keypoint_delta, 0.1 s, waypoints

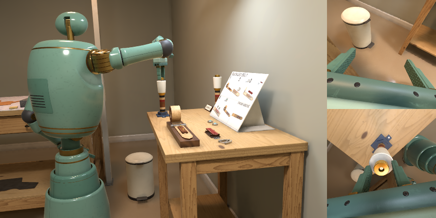R -18 96 1690, 1 100 -1, -42 0 -91, 44. L -534 601 1772, 65 54 53, 57 12 -81, 110. Base. Camera 1201, -1 17 98, 100 4 0

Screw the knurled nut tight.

R499500500446501499556500500 L499499500 B500500500
